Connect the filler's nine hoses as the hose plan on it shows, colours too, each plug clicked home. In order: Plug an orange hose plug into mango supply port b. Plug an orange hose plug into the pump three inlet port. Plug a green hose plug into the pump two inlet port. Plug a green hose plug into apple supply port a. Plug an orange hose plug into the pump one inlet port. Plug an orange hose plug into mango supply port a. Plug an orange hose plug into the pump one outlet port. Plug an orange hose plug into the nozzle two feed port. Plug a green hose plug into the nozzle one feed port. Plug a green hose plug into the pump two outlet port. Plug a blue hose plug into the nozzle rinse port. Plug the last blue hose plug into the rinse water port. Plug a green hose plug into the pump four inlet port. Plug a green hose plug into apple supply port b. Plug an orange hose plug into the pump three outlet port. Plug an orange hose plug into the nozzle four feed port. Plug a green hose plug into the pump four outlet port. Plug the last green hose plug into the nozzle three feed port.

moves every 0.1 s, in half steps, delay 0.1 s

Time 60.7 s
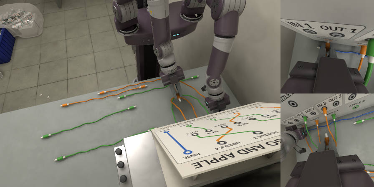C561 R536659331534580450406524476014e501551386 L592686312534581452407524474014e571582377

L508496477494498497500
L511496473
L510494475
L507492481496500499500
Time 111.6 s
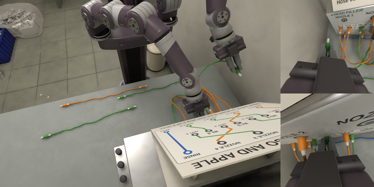C561 R560669303534581452407525475014e495585369 L593630344552572454415547478014e543538414

hold
hold
hold
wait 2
R497496504
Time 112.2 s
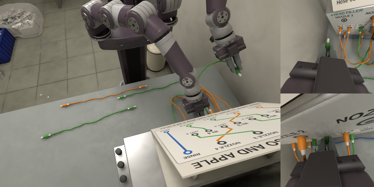C561 R560669303535580452407525475014e495585369 L593630344552572454415547478014e543538414

R497496506
hold
hold
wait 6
R497496506500500500511
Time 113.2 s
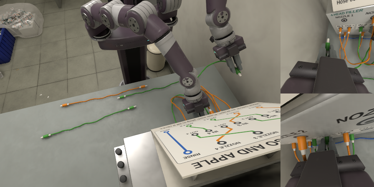C561 R560669303534580451406525475014e496585369 L593630344552572454415547478014e543538415

hold
hold
hold
L498498500
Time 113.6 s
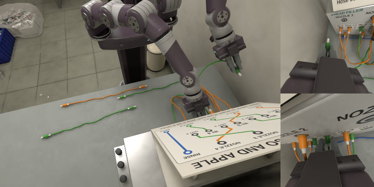C561 R560669303534580451406525475025e496585370 L593630344552572453415547478014e543538415

R496496501
R495492505
R489476514500502500500
R479458527500504502500
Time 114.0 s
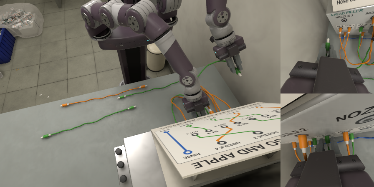C561 R559667304534580451406525475025e495582370 L593630344552572454415547478014e543538414

R461440538499510504500
R444432545501516504500 L496498501
R419442545501524506500 L488506488
R400458540503532509500 L479518470
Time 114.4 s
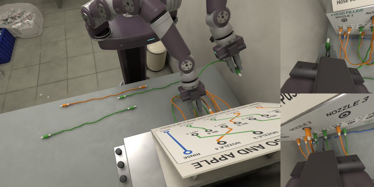C561 R548655312527581448404522485025e490566377 L592630343552572454415547478014e543539413

R389472534502536511500 L466530450
R384476529502538512500 L458540436
R384476529502538512500 L466544435
R383476533504538513500 L481546444
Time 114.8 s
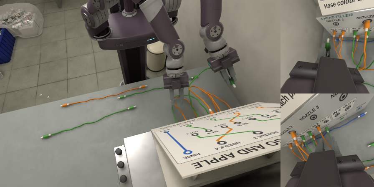C561 R526649318508583444402516510025e482554383 L586638331552572454415548478014e542545401

R385476535504538513500 L505548456
R385474535502538512500 L524548466
R385474533502538512500 L526534468
R385476533502538511500 L517516470
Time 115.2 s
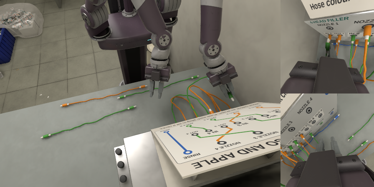C561 R503644325487583446407509535025e474546388 L589648323552572454415547479014e546554392

R385476533502538511500 L508502479
R389476534502536511500 L502496488
R408480529502530511500
R431484523503524509500
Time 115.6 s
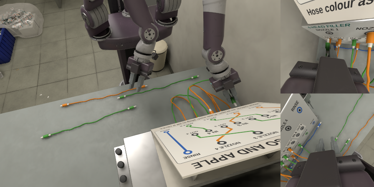C561 R481640331470582451417503556025e466541392 L590649319552572454415547478014e547555390

R461490514
hold
hold
hold
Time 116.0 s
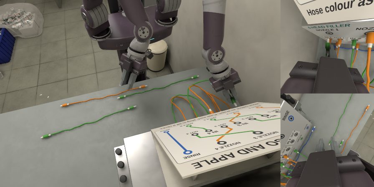C561 R477638332466582454420501560025e464540393 L590649319552572454415547478014e547555390

hold
hold
R498500502
R498500500
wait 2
